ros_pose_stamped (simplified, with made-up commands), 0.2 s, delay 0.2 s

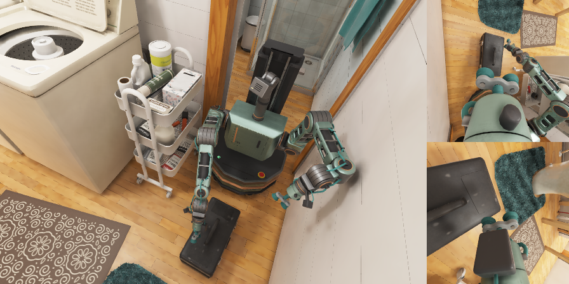R 726 -49 299, 59 19 -79, 81 -10 58, 40. L 563 222 695, 33 -41 -85, -19 -91 37, 40. Camera 1037 71 1493, -60 -19 -77, -41 91 9
right_pose: {position: {x: 0.7256, y: -0.0488, z: 0.2991}, orientation: {x: 0.683, y: 0.654, z: 0.293, w: 0.142}}
right_gripper: {position: 0.0400}
left_pose: {position: {x: 0.5634, y: 0.2224, z: 0.6955}, orientation: {x: 0.960, y: -0.059, z: 0.182, w: 0.202}}
left_gripper: {position: 0.0400}

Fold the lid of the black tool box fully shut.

finished: true
